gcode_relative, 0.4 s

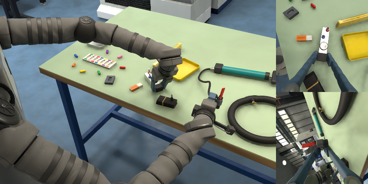R 742 -132 111, 67 69 -28, -33 -7 -94, 11. L 654 136 25, 1 48 -88, 100 -2 0, 31. Camera 164 -892 915, 28 73 -63, 91 -41 -8

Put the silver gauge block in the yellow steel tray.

T1 G91 G1 X0.0 Y0.0 Z0.0 A0.0 B0.0 C0.0 S0.0
T2 G91 G1 X-0.4 Y-0.2 Z33.1 A0.0 B0.0 C0.0 S0.5
